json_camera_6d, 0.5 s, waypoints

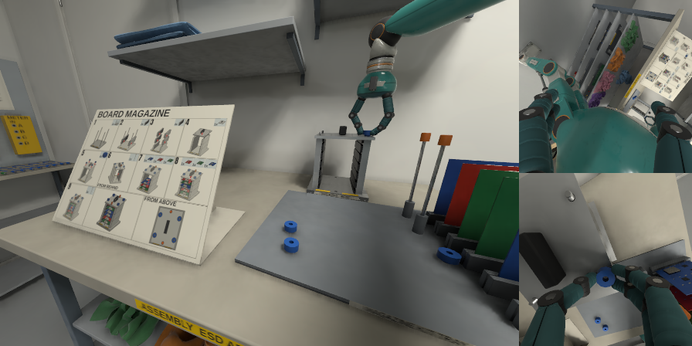R 319 -127 507, 0 96 29, 74 19 -64, 18, tips 0 -20 146, 12 16 147, -12 15 147. L -242 239 -309, 21 34 92, -25 -89 39, 126, tips 0 75 145, 12 -74 147, -12 -74 147. Base. Head -46 16. Camera 229, 0 -96 -28
{"right": {"position": [0.319, -0.127, 0.507], "rotation": [0.671, -0.213, 0.710, 0.742, 0.193, -0.642], "gripper": 0.018, "thumb": [0.000, -0.020, 0.146], "index": [0.012, 0.016, 0.147], "middle": [-0.012, 0.015, 0.147]}, "left": {"position": [-0.242, 0.239, -0.309], "rotation": [-0.946, 0.308, 0.101, -0.247, -0.888, 0.387], "gripper": 0.126, "thumb": [0.000, 0.075, 0.145], "index": [0.012, -0.074, 0.147], "middle": [-0.012, -0.074, 0.147]}, "base": [0.000, 0.000, 0.000], "head": [-0.801, 0.280]}

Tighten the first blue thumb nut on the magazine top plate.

{"right": {"position": [0.319, -0.129, 0.506], "rotation": [-0.136, -0.294, 0.946, 0.991, -0.031, 0.133], "gripper": 0.032, "thumb": [0.000, -0.024, 0.146], "index": [0.012, 0.024, 0.147], "middle": [-0.012, 0.025, 0.147]}, "left": {"position": [-0.242, 0.239, -0.309], "rotation": [-0.946, 0.308, 0.101, -0.247, -0.889, 0.386], "gripper": 0.126, "thumb": [0.000, 0.075, 0.145], "index": [0.012, -0.074, 0.147], "middle": [-0.012, -0.074, 0.147]}, "base": [0.000, 0.000, 0.000], "head": [-0.797, 0.279]}
